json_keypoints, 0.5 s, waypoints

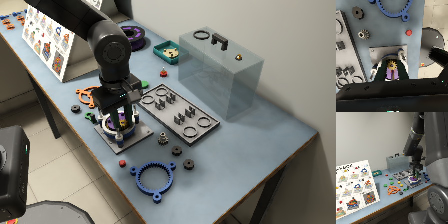R 445 -22 62, 0 0 -100, -93 -37 0, 25. Base. Camera 407 -542 567, 22 70 -68, 95 -31 -1
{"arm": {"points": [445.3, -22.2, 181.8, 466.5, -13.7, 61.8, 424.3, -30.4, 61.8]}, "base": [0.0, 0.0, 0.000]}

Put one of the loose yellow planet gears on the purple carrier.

{"arm": {"points": [444.8, -22.7, 181.5, 470.5, -12.4, 61.5, 419.0, -32.7, 61.5]}, "base": [-0.1, 0.0, 0.000]}
